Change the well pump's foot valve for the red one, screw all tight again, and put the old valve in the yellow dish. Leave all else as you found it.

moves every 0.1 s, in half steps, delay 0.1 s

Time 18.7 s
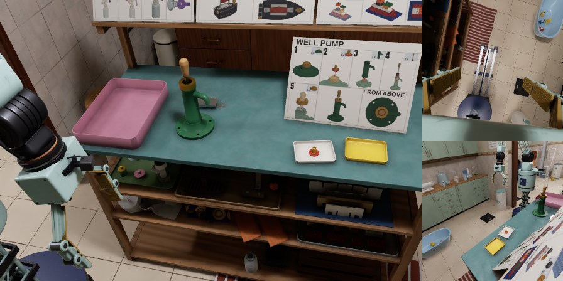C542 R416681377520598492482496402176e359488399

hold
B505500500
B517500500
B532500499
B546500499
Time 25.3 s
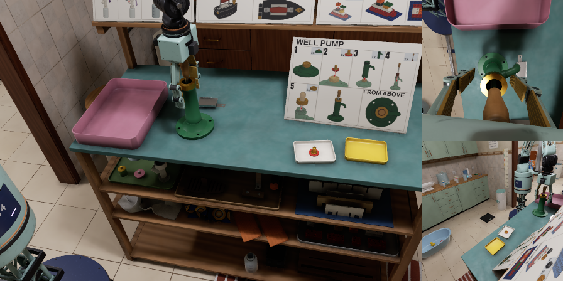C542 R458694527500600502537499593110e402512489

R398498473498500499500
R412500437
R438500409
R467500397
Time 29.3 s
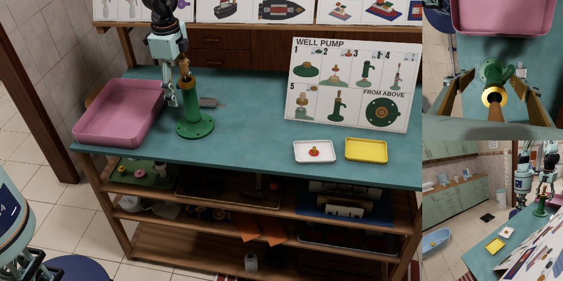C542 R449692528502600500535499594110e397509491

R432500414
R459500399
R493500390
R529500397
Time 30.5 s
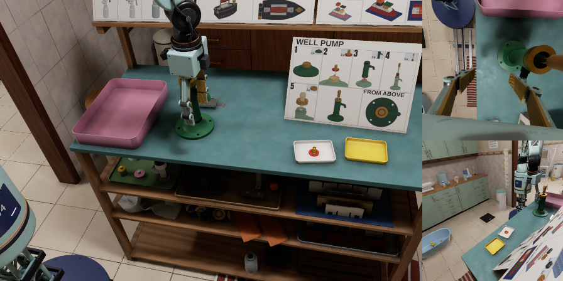C542 R469691502498600501535500594108e408509472

R516500549
R507494529
R501472506
R499452494
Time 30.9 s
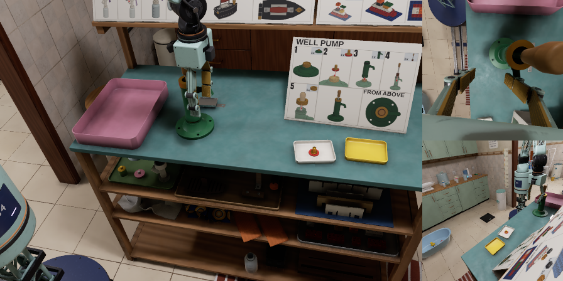C542 R472691510500600500535500594107e408513478

R498442499
R498452521
R489472557
R468496582
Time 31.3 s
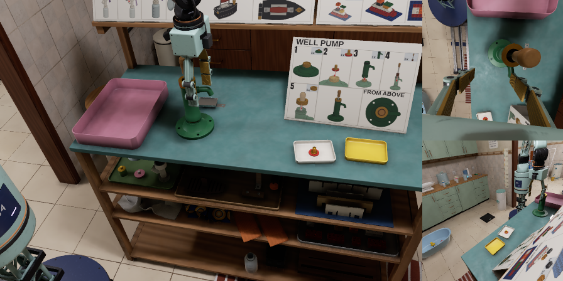C542 R472680512501600501535498594110e403506476

R442518581
R432528560
R454520530
R483508511
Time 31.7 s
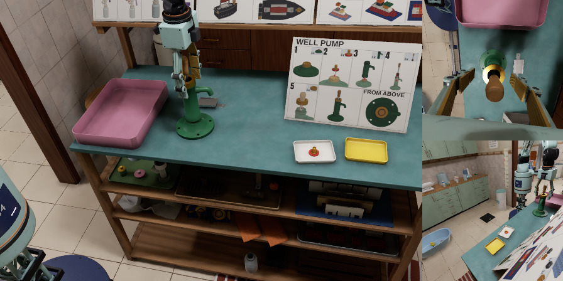C542 R461683527501600500535500594110e398507486

hold
hold
R500522500502500501478
R500542500502500501470
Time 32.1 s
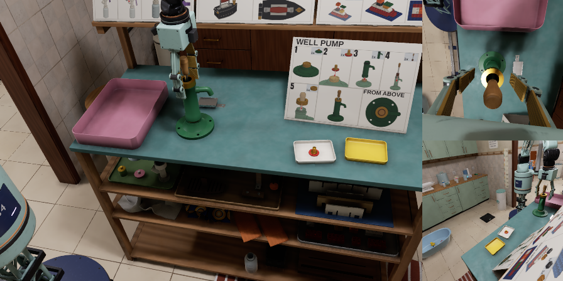C542 R460684527501600501535499594110e397507487

R500546500
R501526498
R499508497
hold
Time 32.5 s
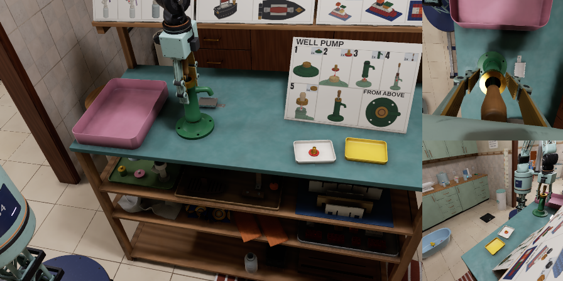C542 R460691527500600501535499594080e401511489

R499502502
R499500502500500500460
R500500500500500500460
R500500500500500500460
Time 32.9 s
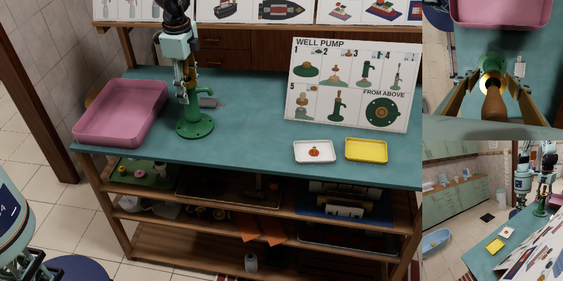C542 R460691527500600501535499594080e401511489

hold
R500500500500500500460
R500500500500500500460
R500498500500500500490
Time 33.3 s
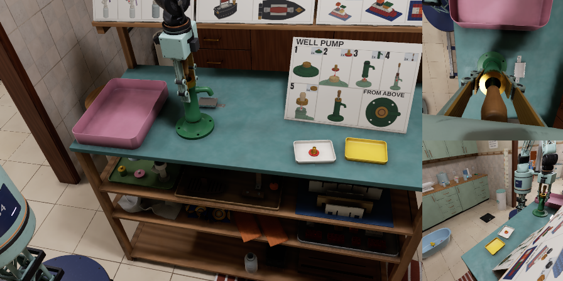C542 R460691527500600502535499594055e401511489

R500490500500500500490
R500478500500500500490
R500460500
R500446500
R500444500
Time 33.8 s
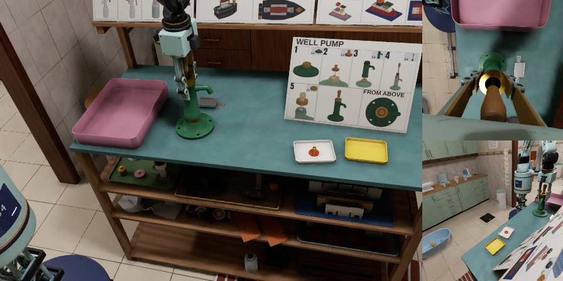C542 R460688527499600501535499594055e400510488

R501444498
R501460498
hold
hold
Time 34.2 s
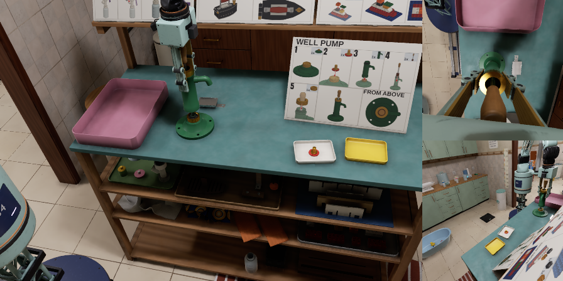C542 R460680527500600502535499594055e396505485

hold
hold
hold
hold
R516490508498498499500
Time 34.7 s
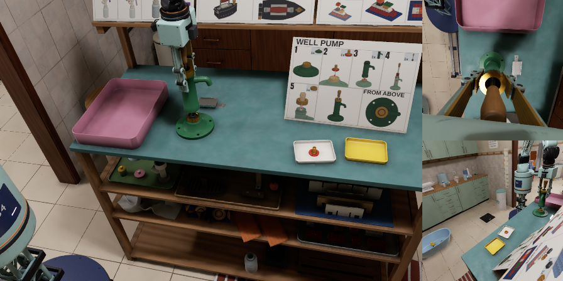C542 R460680527500600502535499594055e396505485

R538490515499496497500
R564492526498494499500
R582496532499492497500
R593506540501488496500
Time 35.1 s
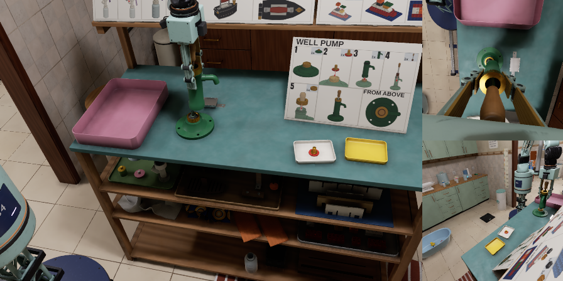C542 R469680530499600500532501595055e399509487

R595520538502486494500
R591534536502486494500
R585544534504486493500
R578546530504488493500
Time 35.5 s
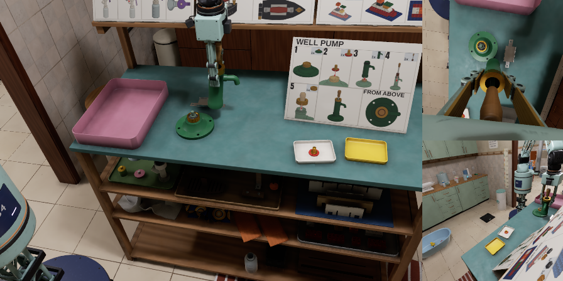C542 R488687538498600498523502597055e411523492

R567544525503492492500
R548544517502494494500
R527542510
R509528504
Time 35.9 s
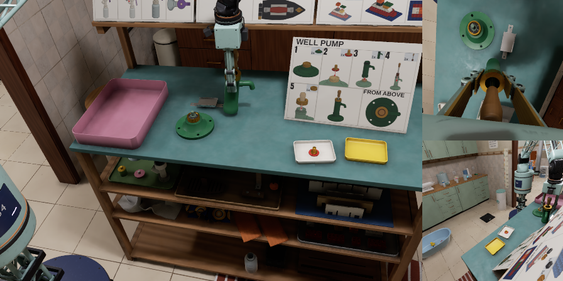C542 R500698543499600499517501599055e420539496

R502514501
R498518499501500498500
R500514500
R498516499
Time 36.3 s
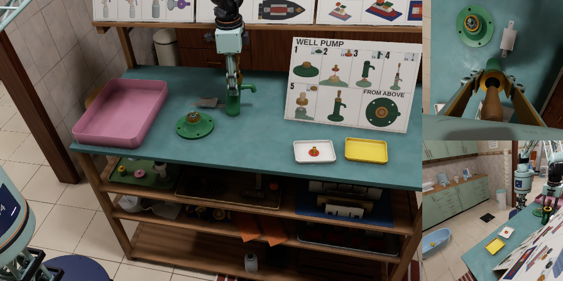C542 R501701543501600500517500599055e421542497

hold
hold
R502492501
hold
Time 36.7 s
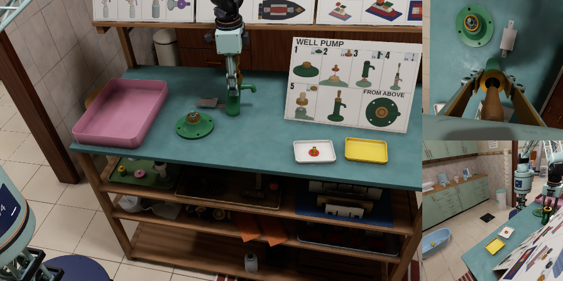C542 R501701543501600500517500599055e421542497

R500492500500500500500
hold
hold
hold
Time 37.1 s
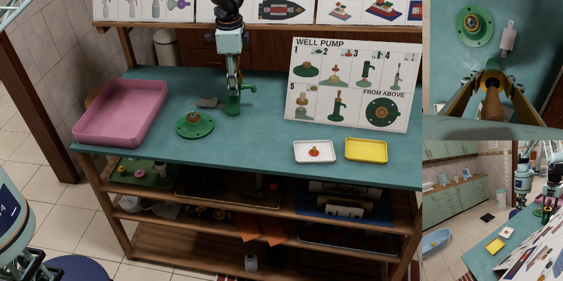C542 R501701543501600500517500599055e421542497

R500490500
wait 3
R498500499500500500517
hold
hold
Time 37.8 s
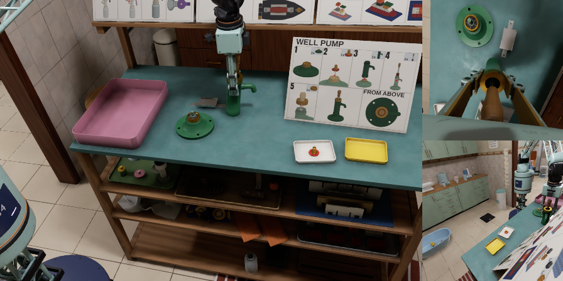C542 R501701543501600500517500599056e421542497

hold
R498502499500500500500
R484508502
R462516504
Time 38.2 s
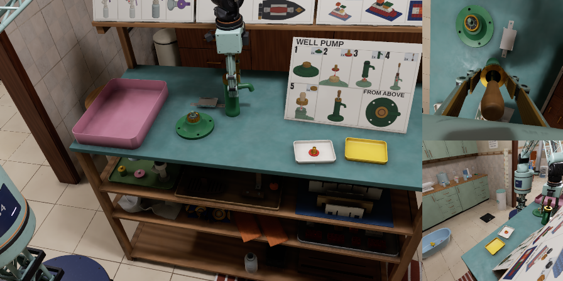C542 R501701543501600500517500599072e421542497

R432516508501502503500
R413504512502504504470
R412494509509518515500
R424492503521534530500
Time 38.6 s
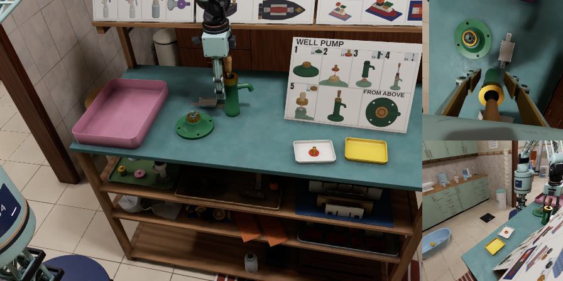C542 R487703545500600501519499598072e417537499

R446498488529546540500
R457498481532550543500
R467494478533552541500
R473494475533554536500
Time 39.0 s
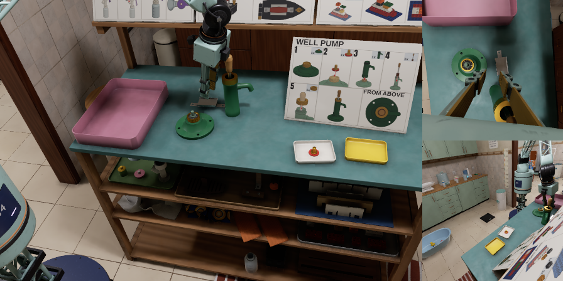C542 R475702543481596522550491586042e420534490

R478496471532558531500
R478496471530560527500
R480496472528560523500
R480496472525560521500
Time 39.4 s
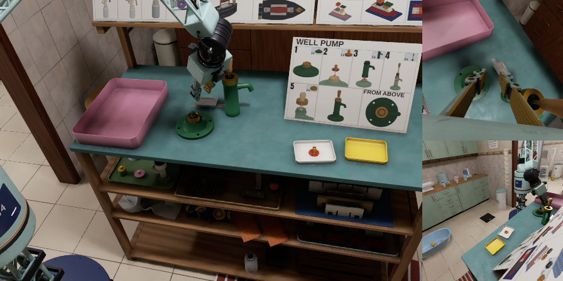C542 R470702538478585549582489556042e426533475

R480496472520558518500
R483498475516556513500
R483498475511554509500
R480496475507552507500
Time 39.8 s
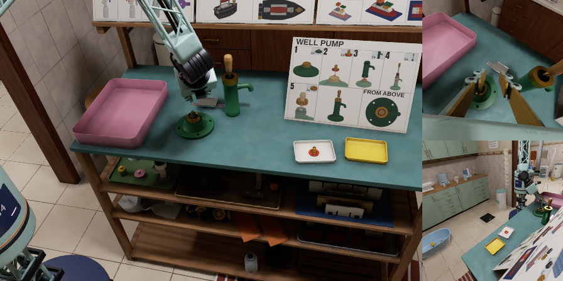C542 R466701533494576565598493517042e427529465

R480498475504550508500
R480498475503548507500
R480498472499548504500
R478498471497546505500
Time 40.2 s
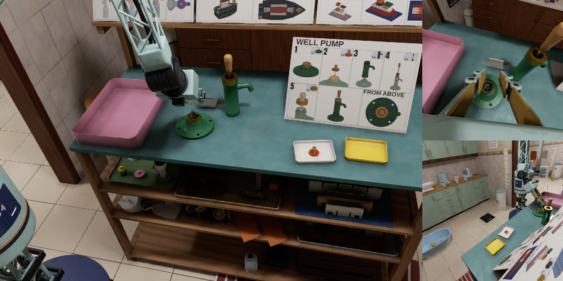C542 R462700527514574566598498481042e424524463

R479500474495538504500
R483500479496528502500
R491498489497514501500
hold
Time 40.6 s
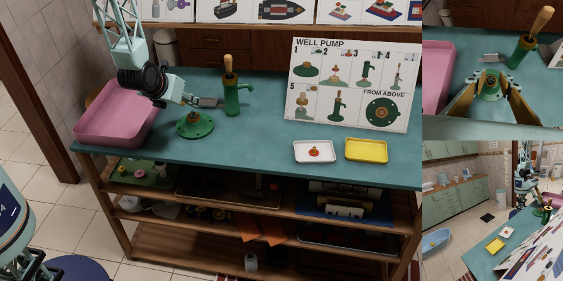C542 R458700522529575560590499457042e420520466

hold
hold
R503520509499500502490
R508540517
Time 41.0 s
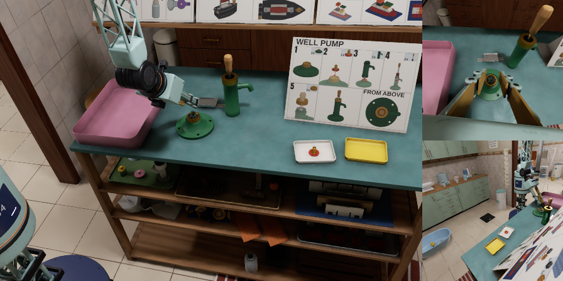C542 R458700522529575559590499457042e419519467

R507550522
R506544516
R503536509500502500500
R504532505
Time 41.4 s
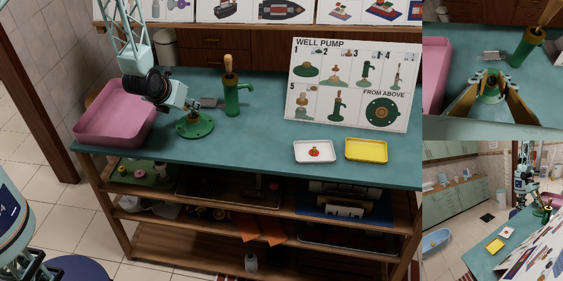C542 R459709526528576559590500457032e423527471

R501516503
hold
hold
R500500500500500500468
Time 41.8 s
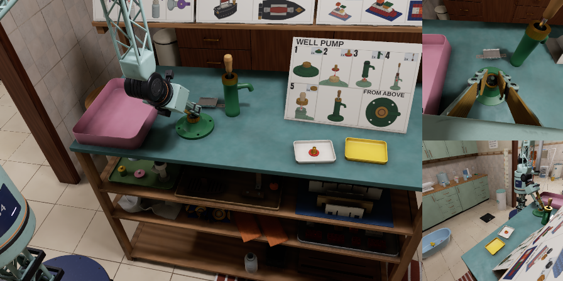C542 R459713527528576559590500457032e426531473

hold
hold
hold
hold
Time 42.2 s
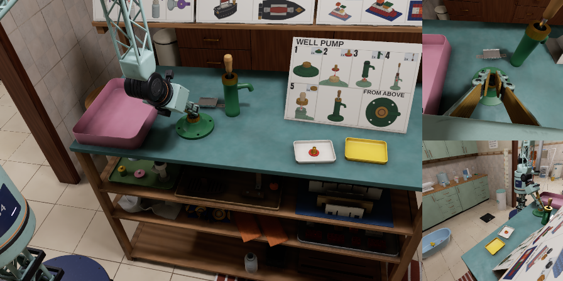C542 R459712527528576559590500457012e426531473

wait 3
R506480499
R518460495
R546458485499502502500
R577472474499504502500
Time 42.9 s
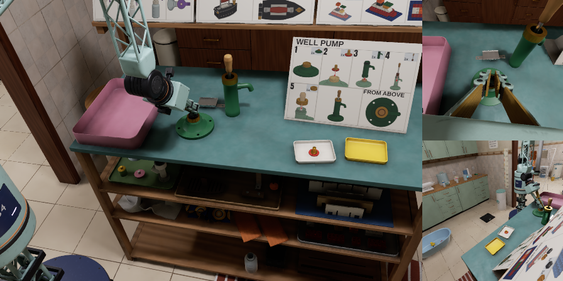C542 R461709526528576559590500456011e424527472

R610490464500506500500
R628494455501508498500
R637498452501510498500
R641500454499512497500
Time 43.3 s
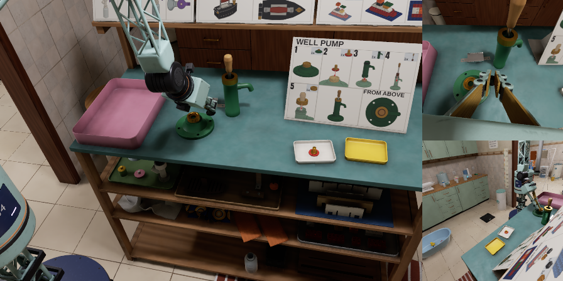C542 R481705519529576558589501454011e426527462

R638500454499514494500
R640498455499514494500
R641500454501516496500
R640498455501516496500
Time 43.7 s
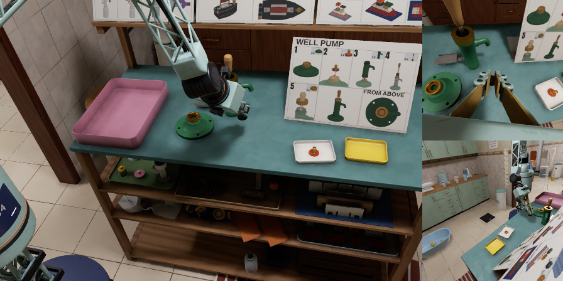C542 R509706510533577555585501448011e433533453

R640500455501516496500
R640498455499516494500
R640498455499518494500
R640498458500518493500
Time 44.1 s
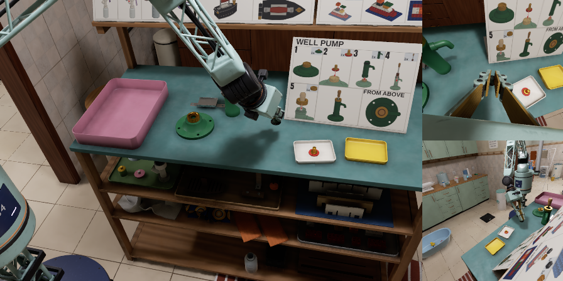C542 R537706500536577552581502441011e440543446

R640498458502516494500
R641498457502514494500
R641496457502514494500
R641498461502514494500
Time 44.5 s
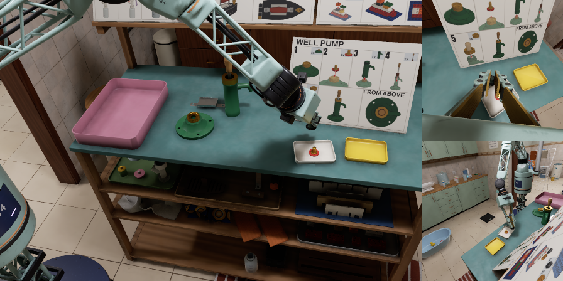C542 R565706490541578548575502434011e448557440

R637502463503514492500
R629506465503512492500
R606522474502510489500
R581542482
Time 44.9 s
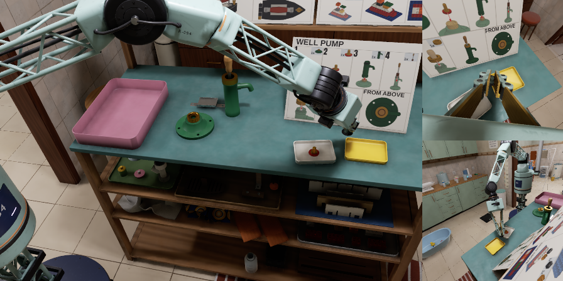C542 R592706480544578544570502428011e455578435

R551552495504506491500
R526546500
R509528504
hold
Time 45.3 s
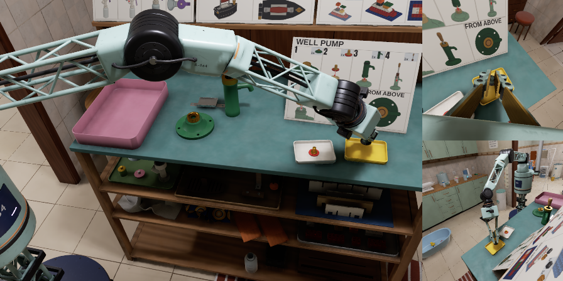C542 R604715476547577543567500426011e459597434

hold
hold
hold
hold
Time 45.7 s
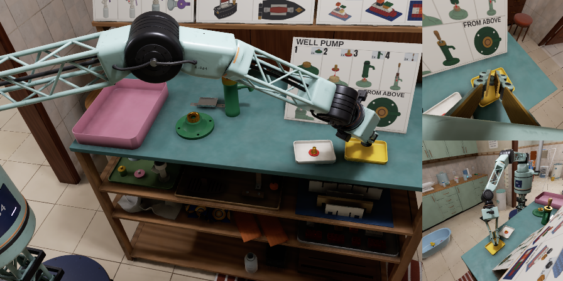C542 R605716477549576543567500426011e459597434

R499502502
R499502502
hold
hold
R500510488
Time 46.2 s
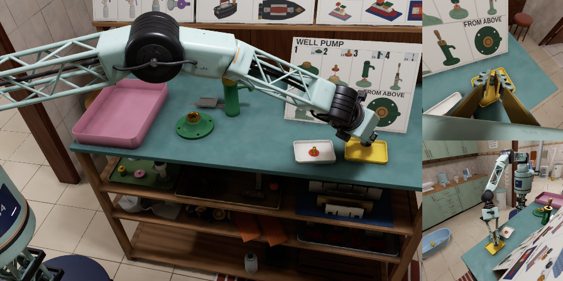C542 R604717477548576543567500426011e459597434

R503520478
R503528481
R503528492
R502524501
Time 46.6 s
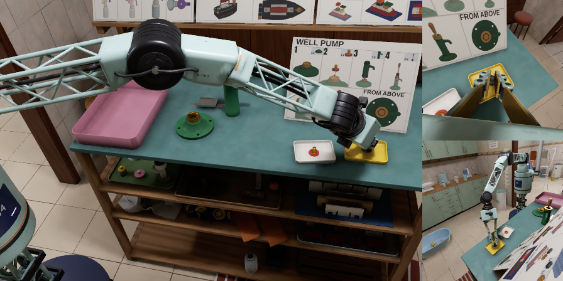C542 R605721474548576544567500426011e460601432

R500518500498502499525
hold
hold
hold
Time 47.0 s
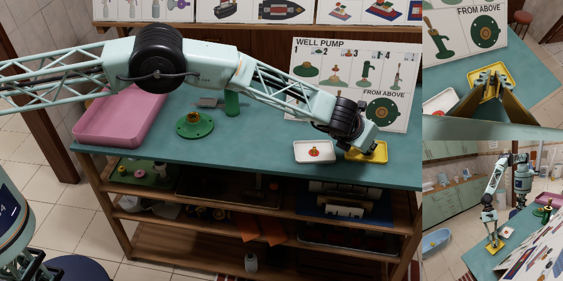C542 R605724474549576543567499425011e460603432

hold
hold
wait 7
R501500498
hold
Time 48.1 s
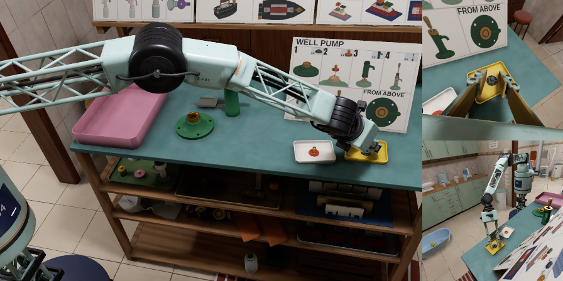C542 R605724474549576543567499425036e460603433

hold
hold
R498478499500500500506
R494454498
R483428496
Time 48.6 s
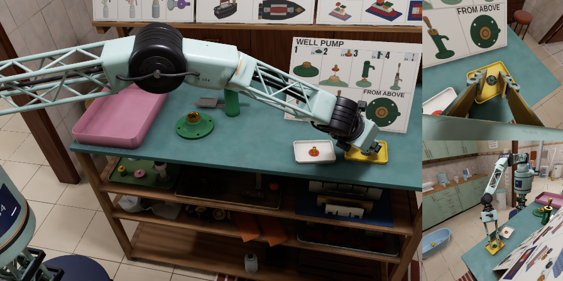C542 R605723474549576543567499425036e460602432

R469426496
R439446498501498503500
R406472501499496504500
R381498503
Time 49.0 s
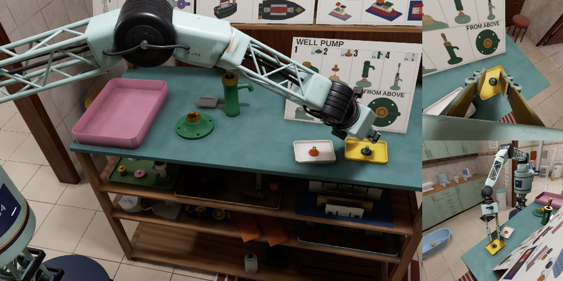C542 R598710473550575543566499425042e457583432

R369508507498496506500
R371512506
R386512506500494507500
R415510506
